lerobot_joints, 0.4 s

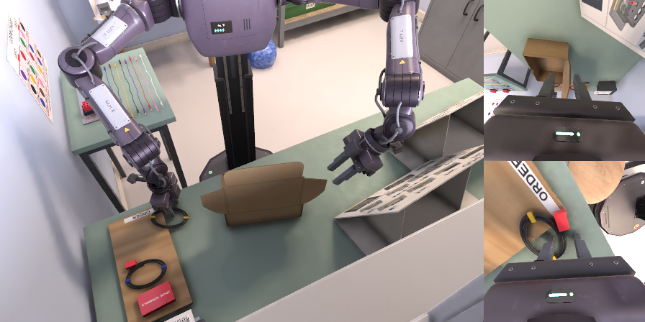R joints 77 45 -104 80 -63 -3 49, 514 -269 865, 1 5 -100, -97 26 0, 38. L joints 100 44 -116 70 -52 44 38, 597 211 1043, 0 -59 -81, 100 1 -1, 36. Torso joints 823. Base. Camera 1094 -67 1764, -63 4 -78, 13 99 -6
{"right_j1.pos": 77.3, "right_j2.pos": 45.4, "right_j3.pos": -104.3, "right_j4.pos": 79.8, "right_j5.pos": -63.1, "right_j6.pos": -2.7, "right_j7.pos": 49.2, "right_grip.pos": 35, "left_j1.pos": 99.9, "left_j2.pos": 43.7, "left_j3.pos": -116.3, "left_j4.pos": 69.9, "left_j5.pos": -52.4, "left_j6.pos": 44.4, "left_j7.pos": 37.8, "left_grip.pos": 33, "t1.pos": 823.5, "forward.pos": 0.0, "left.pos": 0.0, "turn_left.pos": 0.0}

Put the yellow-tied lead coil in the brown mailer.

{"right_j1.pos": 77.3, "right_j2.pos": 45.7, "right_j3.pos": -104.2, "right_j4.pos": 80.3, "right_j5.pos": -62.7, "right_j6.pos": -3.2, "right_j7.pos": 49.3, "right_grip.pos": 6, "left_j1.pos": 99.9, "left_j2.pos": 43.7, "left_j3.pos": -116.3, "left_j4.pos": 69.8, "left_j5.pos": -52.4, "left_j6.pos": 44.4, "left_j7.pos": 37.8, "left_grip.pos": 33, "t1.pos": 823.5, "forward.pos": 0.0, "left.pos": -0.1, "turn_left.pos": 0.0}
